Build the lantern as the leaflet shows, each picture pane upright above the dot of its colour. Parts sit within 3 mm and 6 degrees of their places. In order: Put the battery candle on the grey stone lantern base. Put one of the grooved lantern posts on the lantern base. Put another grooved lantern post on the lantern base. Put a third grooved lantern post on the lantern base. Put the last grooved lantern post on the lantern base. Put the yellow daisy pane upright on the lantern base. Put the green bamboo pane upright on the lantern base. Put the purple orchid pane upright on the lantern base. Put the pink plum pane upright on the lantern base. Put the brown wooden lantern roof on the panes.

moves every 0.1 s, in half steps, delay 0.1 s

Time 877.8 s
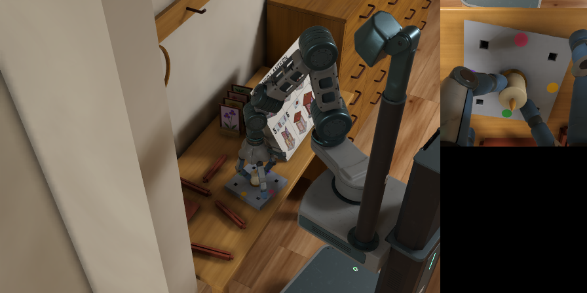C544 R511837565500600500403500477031t500475657i598500656m500525657r402500656e555714569

R500500500
hold
hold
hold
hold
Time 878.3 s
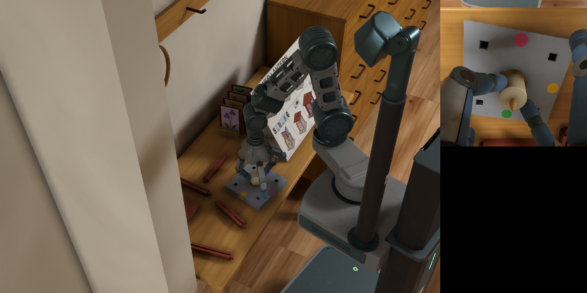C544 R511837565500600500403500477030t500475657i598500656m500524657r402500656e555715569

hold
Rt500507498m500489496
Rt500503499m500496498
Rt500499500m500501500
Rt500497500m500503500
Rt500495500m500504500
hold
Ri508500496m500503500r492500496
R500498500i515500491m500502500r485500491
Rt500499500i520500487m500502500r480500487
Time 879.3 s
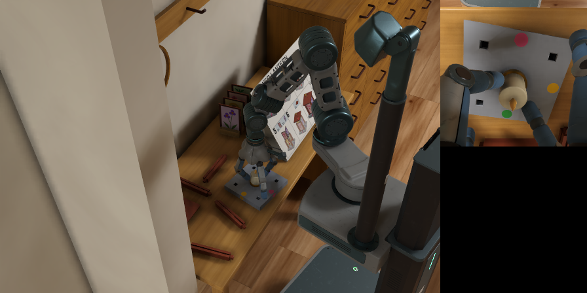C544 R511837565500600500403500477041t500470657i599500655m500529657r401500656e555715569

R500490500i517500488r483500488
R500476500t500499500i512500491r488500491
R496450496i508500494r492500494e544496510
R490428490e554496512
R471424476500490500500
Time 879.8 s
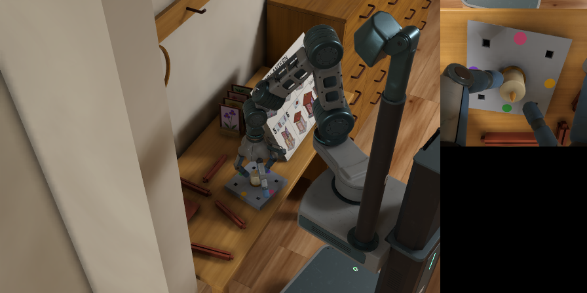C544 R510831565500600500403500477044t500469657i622500640m500531657r379500640e560714570

R442434456501480499500i501500499r499500499
R419462443501470499500
R410492437500466500500
R414522435499464499500
R423542433500464500500
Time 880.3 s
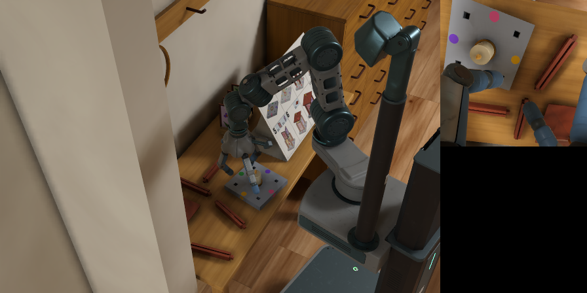C544 R495818553500600500409500458044t500469657i624500639m500531657r376500639e554714566

R437560456501468501500
R451572487500476503500
R469564505499486501500
R484546507
R494524503
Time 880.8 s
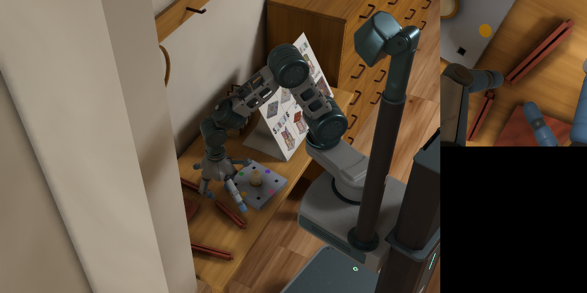C544 R479833545501600500423501437044t500469657i624500639m500531657r376500639e533722558

hold
R501502501
hold
Rt500503500m500497500
R500512500t500502499m500497499
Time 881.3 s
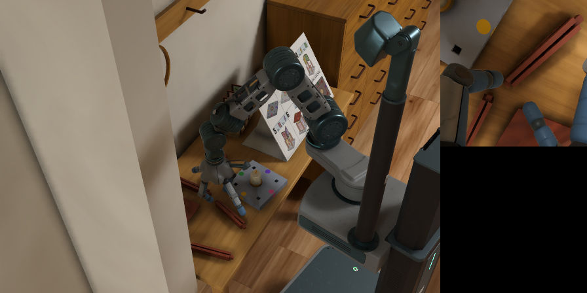C544 R478836545500600500423500437044t500469657i624500639m500531657r376500639e531723558

R501530501t500502500m500498500
R500544500t500501499m500497499
R500550500t500501501m500499501
R500542500t500501500m500498500
R500530500m500499501
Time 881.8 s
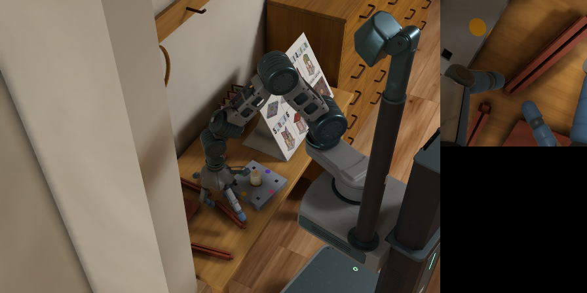C544 R478844545500600500423500437038t500471657i624500639m500528657r376500639e526726557

R500516500t500502499m500497499
Rt500501500m500499500
Rt500502500m500496499
Rt500504499i498500502m500492497r502500502
Rt500501501i501500499m500499501r499500499
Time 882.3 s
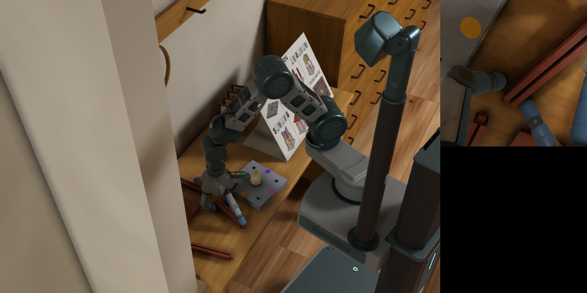C544 R478849545500600500423500437032t500474657i624500639m500525657r376500639e523728556

Rt500503501i501500499m500498501r499500499
Rt500503501m500499502
Rt500505500m500496501
Rt500505500m500495500
Rt500505500m500495500
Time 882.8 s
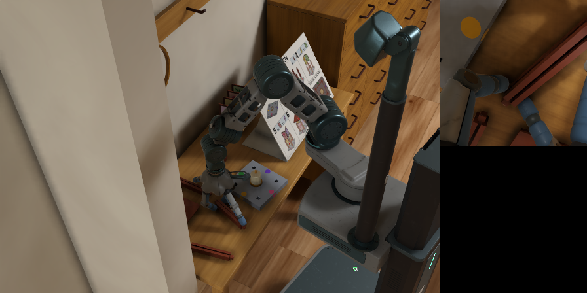C544 R478849545500600500423500437023t500479657i624500638m500520658r376500638e523728556

Rt500505500m500494500
Rt500501499m500499499
Rt500501499i498500501m500498499r502500501
R501494501i498500502m500498498r502500502
R500484500i496500503r504500503
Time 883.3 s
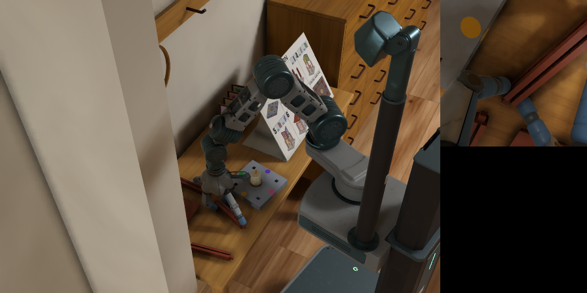C544 R478848545500600500423500437018t500481657i623500639m500518658r377500639e523728556

R501468499i497500503r503500503
R504454496
R507436490
R511426486
R519422479i501500499r499500499
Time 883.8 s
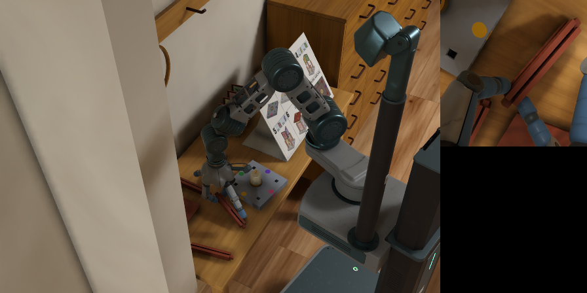C544 R480836543500600500423500437018t500481657i620500642m500518657r380500642e530723557

R524424471
R529430464
R532440461
R533454462
R529468466
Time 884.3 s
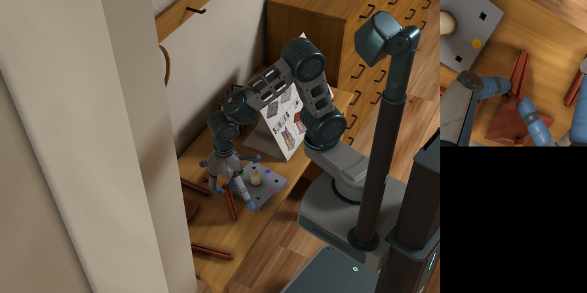C544 R487818535500600500423500437018t500481657i621500641m500518657r379500641e544716558

R521480473
R514488480
R507494490
hold
hold
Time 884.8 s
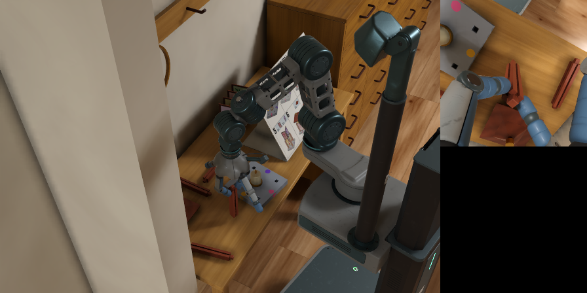C544 R491814529500600500423500437018t500481657i621500641m500518657r379500641e548714558

R496482507500504500500
R491464514500514500500t500504498m500494497
R487450530500532500500t500507497i497500502m500490495r503500502
R483446545500550500500t500508496i494500505m500488494r506500505
R485456556500562500500i493500505r507500505
